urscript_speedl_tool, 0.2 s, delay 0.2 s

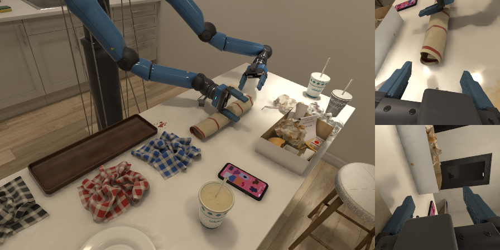R 261 542 797, 73 11 -68, 8 -99 -8, 93. L 361 577 1051, -38 52 -76, -66 42 62, 94. Base. Camera 1560, 6 63 78, 100 -9 0

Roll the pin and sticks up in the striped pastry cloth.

speedl(in_tool([0.003, 0.001, 0.015, 0.00, 0.00, 0.00]), a=5) # right
rq_move(0) # right
speedl(in_tool([0.000, 0.000, 0.000, 0.00, 0.00, 0.00]), a=5) # left
rq_move(0) # left
set_base([0.000, 0.000, 0.00])
